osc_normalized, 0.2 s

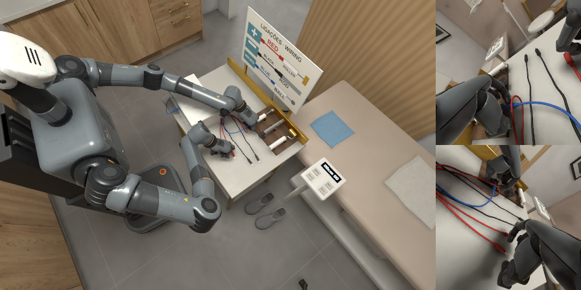R 493 -155 826, -12 -16 -98, 90 -44 -4, 25, tips 17 18 108, 26 74 109, 6 44 75, -13 40 66. L 687 -85 830, 13 2 -99, -46 89 -4, 0, tips 15 -35 107, 25 -54 110, 6 -45 63, -14 -43 56. Base. Camera 293 -487 1827, 19 35 -92, 88 -47 0

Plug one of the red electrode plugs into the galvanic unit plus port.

[0.005, 0.009, -0.013, -0.001, -0.014, 0.000, 0.76, 0.000, 0.039, 0.001, -0.002, -0.022, -0.002, 0.000, 0.000, 0.000, 0.000, 0.000, 0.000, 0.000, 0.000, 0.000, 0.000, 0.000, 0.000, 1.00, 0.000, 0.000, 0.000, 0.000, 0.000, 0.000, 0.000, 0.000, 0.000, 0.000, 0.000, 0.000, 0.000, 0.000, 0.000]
